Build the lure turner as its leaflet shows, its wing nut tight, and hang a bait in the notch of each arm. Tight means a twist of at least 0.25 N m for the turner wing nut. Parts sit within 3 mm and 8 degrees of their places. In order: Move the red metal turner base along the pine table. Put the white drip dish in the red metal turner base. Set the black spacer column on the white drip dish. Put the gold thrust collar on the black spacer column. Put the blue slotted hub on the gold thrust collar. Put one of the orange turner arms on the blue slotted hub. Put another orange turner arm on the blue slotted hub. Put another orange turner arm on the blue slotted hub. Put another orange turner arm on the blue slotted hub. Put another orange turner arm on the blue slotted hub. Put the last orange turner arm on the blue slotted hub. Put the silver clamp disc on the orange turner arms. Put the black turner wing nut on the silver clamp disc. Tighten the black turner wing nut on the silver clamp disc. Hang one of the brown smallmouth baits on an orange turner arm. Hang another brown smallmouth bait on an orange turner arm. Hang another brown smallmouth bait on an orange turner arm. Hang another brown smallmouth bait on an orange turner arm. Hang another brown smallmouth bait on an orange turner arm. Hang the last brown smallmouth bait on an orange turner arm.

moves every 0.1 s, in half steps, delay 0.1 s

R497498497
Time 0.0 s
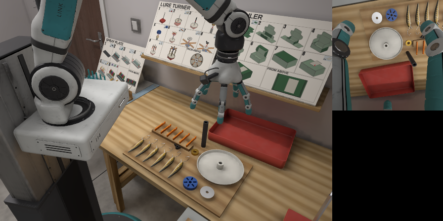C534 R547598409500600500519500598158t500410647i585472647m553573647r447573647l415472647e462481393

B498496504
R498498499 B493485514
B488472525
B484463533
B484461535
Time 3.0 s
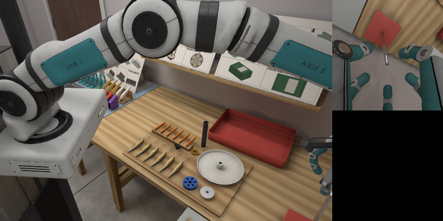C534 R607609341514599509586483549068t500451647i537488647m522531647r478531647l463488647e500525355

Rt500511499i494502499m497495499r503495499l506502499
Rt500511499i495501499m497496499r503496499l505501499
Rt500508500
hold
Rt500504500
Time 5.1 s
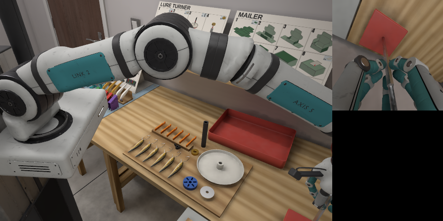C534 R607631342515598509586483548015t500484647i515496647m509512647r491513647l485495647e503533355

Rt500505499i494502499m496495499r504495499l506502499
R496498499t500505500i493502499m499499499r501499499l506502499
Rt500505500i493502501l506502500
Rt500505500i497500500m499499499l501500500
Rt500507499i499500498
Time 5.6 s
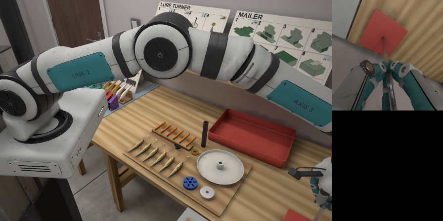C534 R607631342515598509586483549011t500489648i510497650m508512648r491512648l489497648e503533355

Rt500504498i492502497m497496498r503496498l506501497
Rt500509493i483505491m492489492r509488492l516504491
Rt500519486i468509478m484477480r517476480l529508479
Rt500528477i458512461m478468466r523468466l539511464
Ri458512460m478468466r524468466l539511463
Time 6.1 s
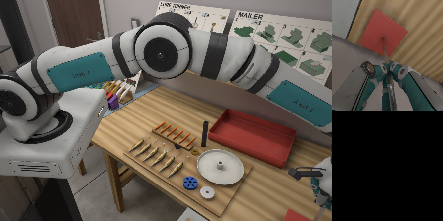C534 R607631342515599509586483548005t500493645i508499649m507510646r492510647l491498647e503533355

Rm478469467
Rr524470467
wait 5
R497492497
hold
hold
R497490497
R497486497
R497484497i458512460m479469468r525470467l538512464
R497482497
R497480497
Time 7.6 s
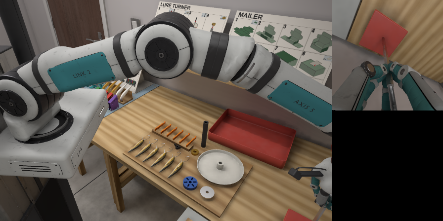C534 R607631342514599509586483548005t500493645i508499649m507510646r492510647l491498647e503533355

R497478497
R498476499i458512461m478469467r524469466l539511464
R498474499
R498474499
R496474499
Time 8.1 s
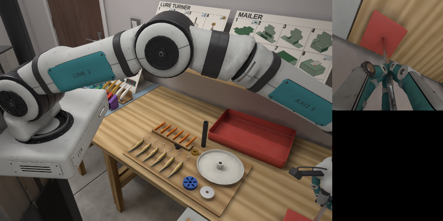C534 R607630342514599509586483548005t500493645i509498649m507510646r492510647l491498647e503532355

R496476499
R496476499
R496462499
R496462499
R496470499
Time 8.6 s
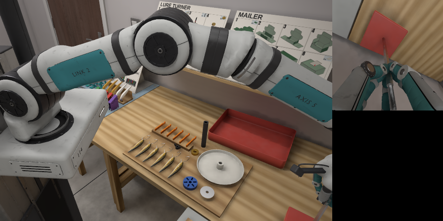C534 R607626342515599509586483549005t500493645i509498649m507510646r492509647l491498647e502530355

hold
hold
hold
R493480502
R491480503
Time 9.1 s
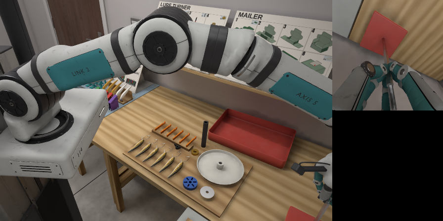C534 R607626342515599509586483549005t500493645i508498649m507510646r492509647l491498647e502530355

R486480506
R480480511
R473474519501498498500
R465472525501496498500
R456470533501494498500
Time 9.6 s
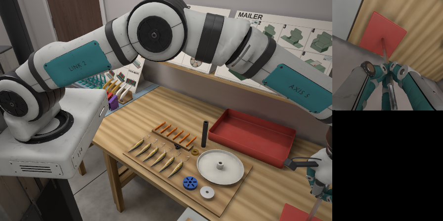C534 R602625346515598509585483550005t500493645i508498649m507510646r492509647l491498647e499522357

R448468540500492500500
R439464548500488500500
R432462557501486498500
R425460561501486498500
R422458564502484501500
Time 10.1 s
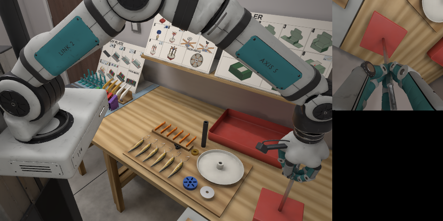C534 R586620361514598510579483559005t500493645i508498649m507510646r492509647l491498647e488506364

R421460568502482501500
R420462569500484500500
R417464571500484500500
R417464571503484499500
R417466571503484499500
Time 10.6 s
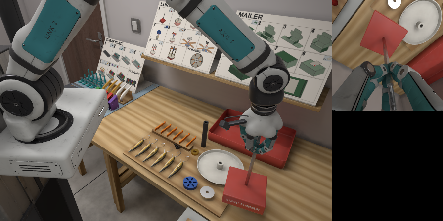C534 R565615380512598512569483570005t500493645i508498649m507510646r492509647l491498647e474493372

R417468571502484501500
R419472571502484501500
R419474571502484501500
R417476571500484500500
R417476571500486500500
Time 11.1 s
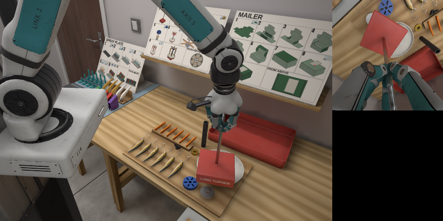C534 R543612401510599513558483580005t500493645i508498649m507509646r492509647l491498647e459484378

R419478573502486501500
R419480573503484499500
R419482573503484499500
R419482571502486501500
R419482571502486501500
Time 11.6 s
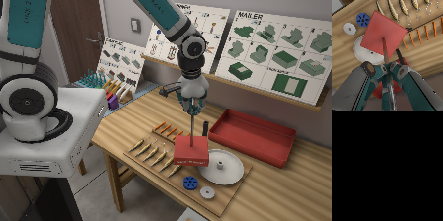C534 R522611422509599514547483587005t500493645i508498649m507509646r492509647l491498647e447480382

R419482573502484501500
R419484573502484501500
R419486571502484501500
R419486573503484499500
R419486573503486499500
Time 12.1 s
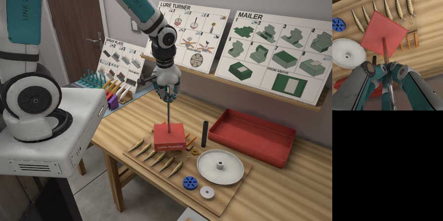C534 R501611443506599515534483593005t500493645i508498649m507509646r492509647l491498647e439479385

R421488574502484501500
R421490574504484501500
R421490574504484501500
R420492576502484501500
R422494576502482501500
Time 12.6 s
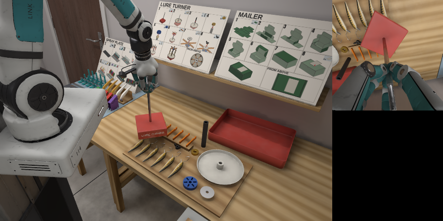C534 R480613464504599516520483597005t500493645i508498649m507509646r492510647l491498647e436480392

R425498575502482501500
R429500574502482501500
R431504573502482501500
R436508570504482501500
R444508566504480501500
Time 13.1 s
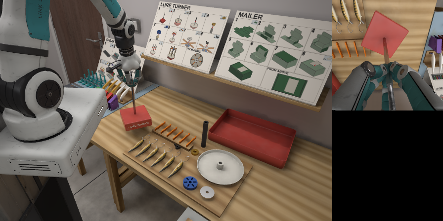C534 R461618485501599516503484599005t500493645i508498649m507509646r492510647l491498647e435484405

R453508559502482501500
R459508550503484499500
R467506538503488499500
R476502530502490501500
R485498522504492501500
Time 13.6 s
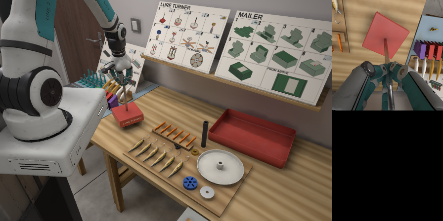C534 R450624498499599516490484598005t500493645i508498649m507509646r492510647l491498647e434490417

R490494514
R494490506502498501500
R495486503
hold
R499484497
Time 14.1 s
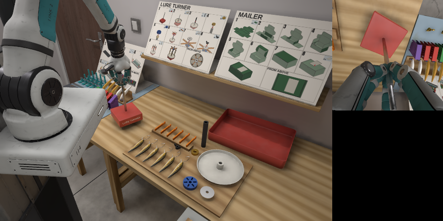C534 R448625501498599517488483598005t500493645i508498649m507509646r492510647l491498647e433491419

hold
hold
hold
hold
R501484496
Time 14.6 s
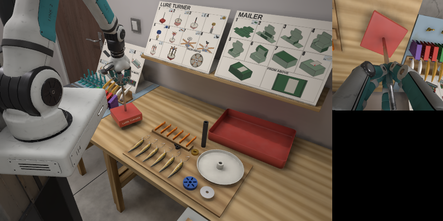C534 R448625501498599517488483598005t500493645i508498649m507509646r492510647l491498647e433491419

hold
hold
hold
R499492496502502501500
R499500496502506501500
R499504496503508499500
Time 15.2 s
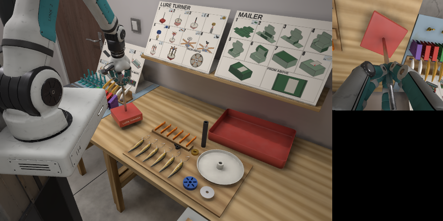C534 R449627501498599517489483598005t500493645i508498649m507509646r492510647l491498647e434492420

R499500497503506499500
R499496497
R499494497502502501500
R499494496
R499492496
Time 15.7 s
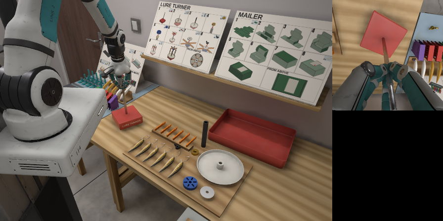C534 R449630501498598517493483598005t500493645i508498649m507509646r492510647l491498647e434493422

R500492494
hold
R498490493
hold
R499484496
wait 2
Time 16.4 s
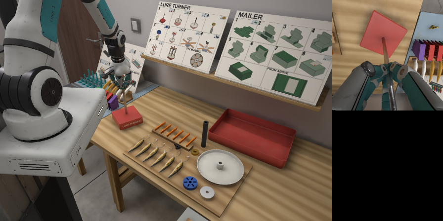C534 R449631501498598517493483598005t500493645i508498649m507509646r492510647l491498647e434493422

hold
R499484496
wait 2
Ri459513461l538511464
Rt500524480i461513463m478470469r523470468l536511466
R499500497500500500500t500512492i479508486m487484488r513484488l519507487
R499504497t500499499i502501500m498500500r501500500l498501500
Rt500498500i503501500l498501501
R497502491t500498499i503501499m499500499r502499499l498501500
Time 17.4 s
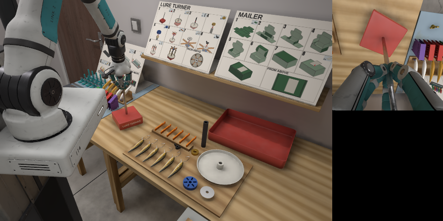C534 R449631502499598518493482598009t500491646i510498649m507511648r491512648l489498648e434494423

Rt500499499i502500499r502499498
Rt500498499m500499498r501499498l498500499
Rt500495501i505499500m503502499r499502498l495499500
Rt500491501i509496499m506506498r497505497l492497499
R499500496t500489501i511495499m509510498r494508497l490495499
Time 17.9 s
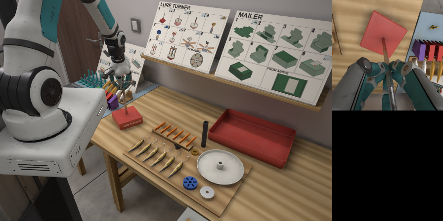C534 R449631501499598518493482598016t500487645i514498648m509513647r489515647l485498648e434494423

Rt500488501i511495499m507510500r492511498l490495500
Rt500489501i510496500m506509501r494510501l490495500
Rm503504502r497505502
Ri503498500m501501501r500500502l497498500
Rt500499500
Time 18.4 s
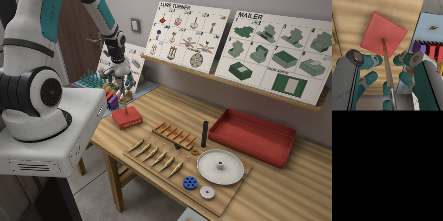C534 R449631501498598517493483598045t500471646i528492647m518525647r481526646l472492647e434494423

Rr501498500
hold
hold
R501478498
R501448498
R499422497
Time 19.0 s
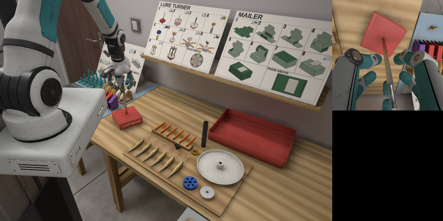C534 R449626501498598517493483598044t500470646i528491647m517524647r482524647l472491647e433492420

R499406496
R509416490
R522446482502500501500
R546480466504496501500
R573504445503492503500
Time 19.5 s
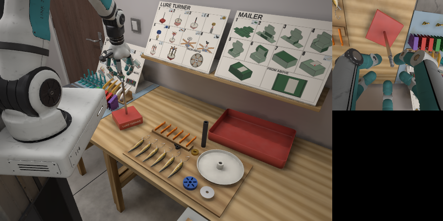C534 R453610497498598519492481598044t500470646i528491647m517524647r482524647l472491647e433485408

R591520430505492504500
R597528423506492502500
R597534423506490502500
R596538425506490502500
R596542425506490500500
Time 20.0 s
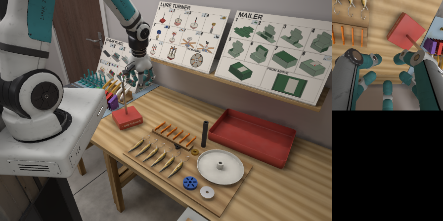C534 R479618478493597524484475596044t500470646i528491647m517524647r482524647l472491647e443485403

R594546424506490500500
R593548424504488499500
R593550424504488499500
R592552426506490500500
R590554425508490500500
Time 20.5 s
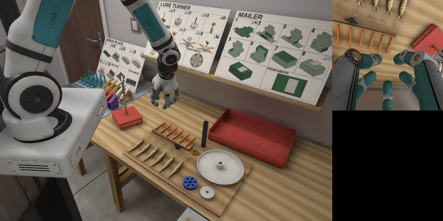C534 R504631458489595529475469592044t500470646i528491647m517524647r482524647l472491647e461491401

R588554425510490501500
R588554427510490501500
R589552427510490501500
R591552428511490504500
R591552428513490504500
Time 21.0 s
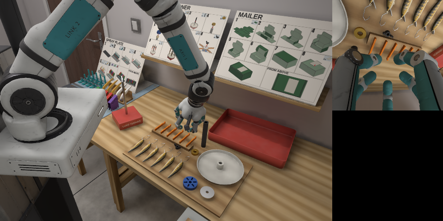C534 R529646438483591537468459585044t500470646i528491647m517524647r482524647l472491647e484506394

R591552428515490505500
R591552430515492505500
R590552432514492502500
R579546441514494502500
R560538454511496504500
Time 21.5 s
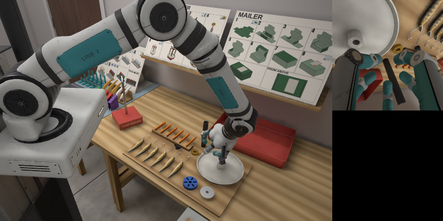C534 R553660420475584548463446576044t500470646i528491647m517524647r482524647l472491647e503529382

R536524471506498502500
R514508488
R501498498501500498500
hold
hold
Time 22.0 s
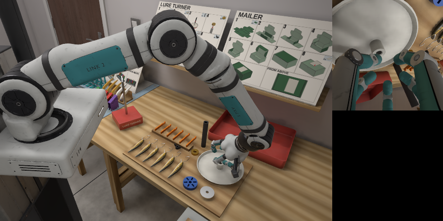C534 R558664417474583550462444574044t500470646i528491647m517524647r482524647l472491647e506536379

R498512499
R500536500
R499548502
R498544499
R496528499
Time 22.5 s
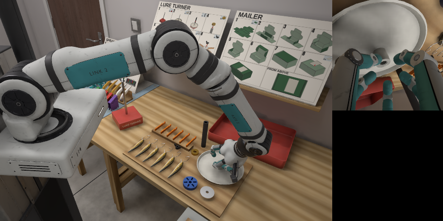C534 R558673417474583550463444574044t500470646i528491647m517524647r482524647l472491647e508543379

hold
R499500497
R499498497
Ri499500500l501500500
Ri493502501l507502501
hold
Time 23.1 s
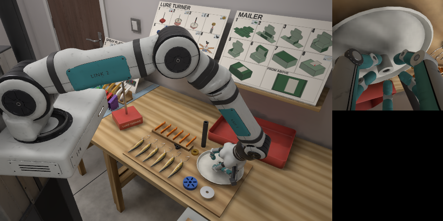C534 R558674417474583550462444574044t500470646i528491647m517524647r482524647l472491647e508545379

Ri493502501l507502501
Ri491502499l509503499
hold
Ri494502498l508502497
Ri490503495l512503495
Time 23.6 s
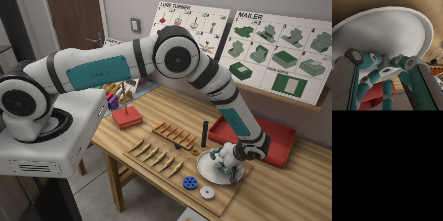C534 R558674417474583550462444574044t500470646i520494649m517524647r482524647l480494649e508545379

Ri487503493l515503493
Ri484503492l516503492
Ri484501492
Ri483500492l516501492
Ri483499492
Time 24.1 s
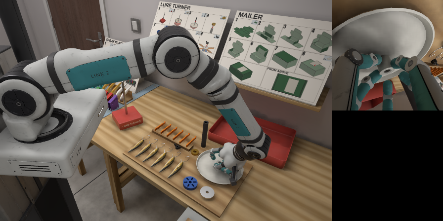C534 R558674417474583550462444574044t500470646i519495648m517524647r482524647l482495648e508545379

hold
R498484499
R498466499
R490446499500498500500
R476434497500494500500
